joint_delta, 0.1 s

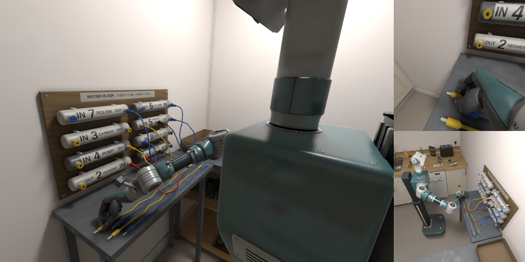R joints 70 29 -98 97 32 -38 100, 553 99 16, -7 54 -84, 100 10 -1, 2, tips 15 34 124, 16 59 125, 7 44 66, -10 42 59, -22 40 53. Torso joints 693. Base. Camera 6 312 505, 58 -77 -27, -79 -61 5

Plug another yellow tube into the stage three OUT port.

R500500501502499498501498t500507498i501492498m500500500r500501499l500501499 B500500500
